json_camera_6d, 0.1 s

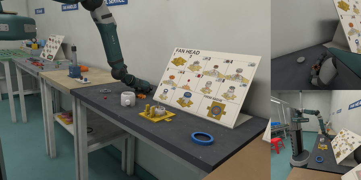R 48 9 1216, 9 49 87, 99 8 -15, 10, tips 18 28 107, 18 64 108, 6 44 64. Base. Camera 343, 4 -96 -27
{"arm": {"position": [0.048, 0.009, 1.216], "rotation": [0.137, -0.868, 0.478, 0.986, 0.076, -0.145], "gripper": 0.010, "thumb": [0.018, 0.028, 0.107], "index": [0.018, 0.064, 0.108], "middle": [0.006, 0.044, 0.064]}, "base": [0.000, 0.000, 0.000]}

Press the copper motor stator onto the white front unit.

{"arm": {"position": [0.048, -0.008, 1.211], "rotation": [0.140, -0.867, 0.478, 0.986, 0.078, -0.147], "gripper": 0.000, "thumb": [0.017, 0.031, 0.105], "index": [0.019, 0.059, 0.106], "middle": [0.006, 0.045, 0.063]}, "base": [0.000, 0.000, 0.000]}
